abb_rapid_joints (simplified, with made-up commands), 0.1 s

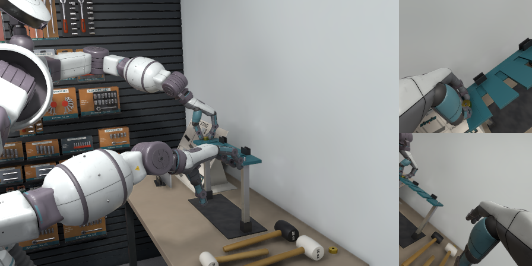R joints -16 57 29 130 52 -28 12, 563 -423 301, 55 15 -82, 79 21 57, 119, tips 21 -14 152, 30 130 154, 6 130 155. L joints 115 48 -107 106 56 -57 66, 766 175 290, 0 0 -100, -100 8 0, 15, tips 22 -39 153, 31 -77 155, 6 -74 154. Torso joints 512. Base. Camera 114 -1455 693, 35 91 -22, 93 -37 -4
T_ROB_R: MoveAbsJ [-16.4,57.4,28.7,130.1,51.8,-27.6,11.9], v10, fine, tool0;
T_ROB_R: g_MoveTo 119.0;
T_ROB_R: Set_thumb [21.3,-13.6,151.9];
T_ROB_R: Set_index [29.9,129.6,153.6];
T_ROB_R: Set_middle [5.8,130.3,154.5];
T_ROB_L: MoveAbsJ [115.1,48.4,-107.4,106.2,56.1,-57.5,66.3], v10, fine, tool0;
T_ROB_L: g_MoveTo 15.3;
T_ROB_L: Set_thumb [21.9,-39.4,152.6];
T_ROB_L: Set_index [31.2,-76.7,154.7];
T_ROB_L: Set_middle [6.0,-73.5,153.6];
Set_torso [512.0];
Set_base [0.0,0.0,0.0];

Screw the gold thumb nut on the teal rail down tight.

T_ROB_R: MoveAbsJ [-16.4,57.4,28.7,130.2,51.8,-27.7,11.9], v10, fine, tool0;
T_ROB_R: Set_thumb [21.2,-13.5,151.9];
T_ROB_R: Set_index [30.0,129.5,153.6];
T_ROB_R: Set_middle [5.7,130.2,154.5];
T_ROB_L: MoveAbsJ [115.1,48.3,-107.4,106.1,56.4,-57.5,66.2], v20, fine, tool0;
T_ROB_L: g_MoveTo 0.6;
T_ROB_L: Set_thumb [23.2,-54.9,147.5];
T_ROB_L: Set_index [29.9,-65.2,150.7];
T_ROB_L: Set_middle [6.0,-69.6,151.6];
Set_base [0.0,-0.1,0.0];
